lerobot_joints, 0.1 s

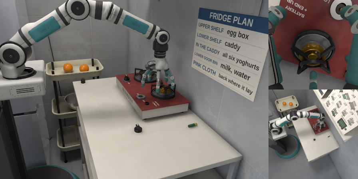R joints 10 50 64 0 66 -75, 730 -124 154, -1 0 -100, 43 90 0, 145, tips 0 -81 147, 77 -25 147, 47 65 147, -47 65 147, -77 -25 147. Torso joints 697. Base. Camera 236 -1107 626, 31 85 -42, 94 -34 2
{"j1.pos": 10.5, "j2.pos": 50.3, "j3.pos": 64.1, "j4.pos": -0.1, "j5.pos": 65.8, "j6.pos": -74.8, "grip.pos": 92, "thumb_x.pos": 0.0, "thumb_y.pos": -80.7, "thumb_z.pos": 146.7, "index_x.pos": 77.0, "index_y.pos": -25.1, "index_z.pos": 146.6, "middle_x.pos": 47.5, "middle_y.pos": 65.2, "middle_z.pos": 147.0, "ring_x.pos": -47.4, "ring_y.pos": 65.2, "ring_z.pos": 146.9, "little_x.pos": -77.0, "little_y.pos": -24.9, "little_z.pos": 146.7, "t1.pos": 696.7, "forward.pos": 0.0, "left.pos": 0.0, "turn_left.pos": 0.0}

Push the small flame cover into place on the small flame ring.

{"j1.pos": 10.4, "j2.pos": 51.2, "j3.pos": 64.5, "j4.pos": -0.1, "j5.pos": 64.5, "j6.pos": -74.7, "grip.pos": 92, "thumb_x.pos": 0.0, "thumb_y.pos": -80.8, "thumb_z.pos": 146.6, "index_x.pos": 76.9, "index_y.pos": -25.2, "index_z.pos": 146.5, "middle_x.pos": 47.9, "middle_y.pos": 65.6, "middle_z.pos": 146.9, "ring_x.pos": -47.6, "ring_y.pos": 65.2, "ring_z.pos": 146.8, "little_x.pos": -77.1, "little_y.pos": -24.9, "little_z.pos": 146.7, "t1.pos": 696.7, "forward.pos": 0.0, "left.pos": 0.0, "turn_left.pos": 0.0}
